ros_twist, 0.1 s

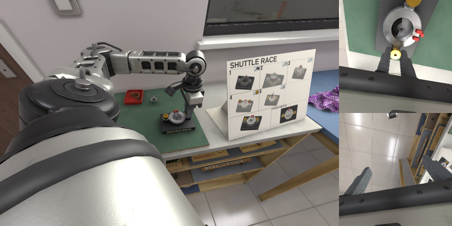R 318 -125 372, 0 0 -100, 0 100 0, 110. L 368 331 72, 1 0 -100, 40 92 0, 21. Base. Head 55 45. Camera 87 67 443, 41 58 -70, 82 -57 0

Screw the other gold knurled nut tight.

right_twist: {linear: {x: 0.000, y: 0.000, z: 0.000}, angular: {x: 0.00, y: 0.00, z: 0.00}}
right_gripper: {position: 0.110}
left_twist: {linear: {x: 0.001, y: 0.000, z: 0.000}, angular: {x: 0.01, y: 0.09, z: 0.02}}
left_gripper: {position: 0.033}
cmd_vel: {linear: {x: 0.000, y: 0.000}, angular: {z: 0.00}}
head: {pan: 0.00, tilt: 0.00}
